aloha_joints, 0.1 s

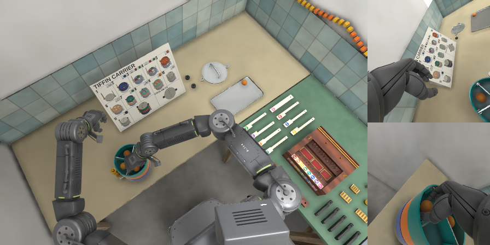R joints 80 9 -102 78 97 -39 -23, 491 125 926, 0 0 -100, 8 100 0, 20, tips 14 16 104, 13 61 105, 6 37 53, -9 36 47, -19 35 43. L joints 85 33 -67 70 86 -71 -11, 653 140 1132, 0 0 -100, -70 71 0, 24, tips 13 -21 104, 17 -57 105, 4 -58 105, -10 -58 102, -23 -60 92. Torso joints 781. Base. Camera 185 76 2026, 31 -21 -93, -57 -82 0
[1.488, 0.568, -1.175, 1.216, 1.493, -1.237, -0.188, 0.30, 0.013, -0.021, 0.104, 0.017, -0.057, 0.105, 0.004, -0.058, 0.105, -0.010, -0.058, 0.102, -0.023, -0.060, 0.092, 1.403, 0.152, -1.782, 1.355, 1.693, -0.686, -0.393, 0.25, 0.014, 0.016, 0.104, 0.013, 0.061, 0.105, 0.006, 0.037, 0.053, -0.009, 0.036, 0.047, -0.019, 0.035, 0.043, 0.781, 0.000, 0.000, 0.000]

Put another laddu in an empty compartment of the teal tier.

[1.488, 0.568, -1.175, 1.215, 1.493, -1.237, -0.189, 0.30, 0.013, -0.021, 0.104, 0.017, -0.057, 0.105, 0.004, -0.058, 0.105, -0.010, -0.058, 0.102, -0.023, -0.059, 0.092, 1.405, 0.151, -1.781, 1.355, 1.694, -0.688, -0.392, 0.31, 0.013, 0.014, 0.104, 0.013, 0.064, 0.105, 0.006, 0.038, 0.053, -0.009, 0.036, 0.047, -0.018, 0.035, 0.043, 0.781, 0.000, 0.000, 0.000]
